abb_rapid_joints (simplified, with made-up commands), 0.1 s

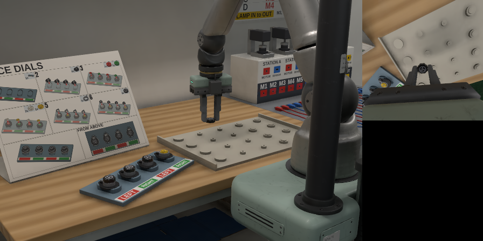R joints -5 21 -9 122 5 37 12, 459 -19 93, 0 0 -100, -33 -95 0, 27. Torso joints 508. Base. Camera -608 863 507, 77 -56 -29, -59 -81 0
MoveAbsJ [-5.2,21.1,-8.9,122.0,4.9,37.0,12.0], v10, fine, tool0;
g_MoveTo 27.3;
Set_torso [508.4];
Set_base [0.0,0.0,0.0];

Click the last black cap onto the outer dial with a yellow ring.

MoveAbsJ [-10.6,20.2,-6.7,123.3,3.5,36.4,14.9], v300, fine, tool0;
g_MoveTo 14.6;
